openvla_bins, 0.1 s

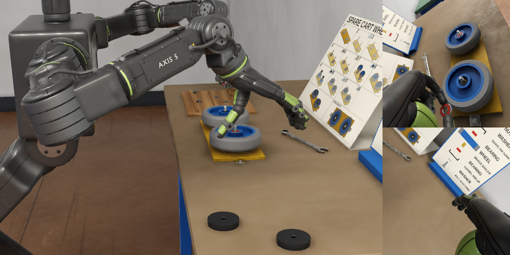R 127 9 1170, 2 95 31, 93 -13 33, 96, tips 15 -31 112, 21 124 112, 4 125 113, -12 125 110, -29 120 89. L 95 -109 1700, -1 95 30, -47 -27 84, 8, tips 18 -30 107, 18 -62 108, 7 -45 63, -10 -43 56, -22 -42 51. Base. Camera 508, -2 -95 -31

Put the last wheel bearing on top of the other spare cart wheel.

128 128 128 128 128 128 255 128 128 128 128 128 128 128 128 128 128 128 128 128 128 128 127 133 111 127 128 130 0 128 128 128 128 128 128 128 128 128 128 128 128 128 128 128 128 128 128
